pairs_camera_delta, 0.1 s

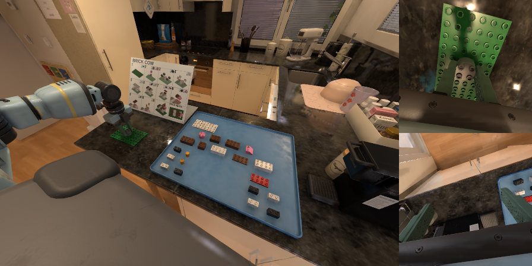R 353 187 118, 0 73 68, -87 -34 36, 110. L -360 -9 662, 0 73 68, 42 -62 67, 30. Base. Head 30 43. Camera 1385, 0 -73 -68

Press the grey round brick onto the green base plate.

L: position x=+0 y=+6 z=+6 grip=-9 | base forward=+0 left=+0 turn_left=+0.0
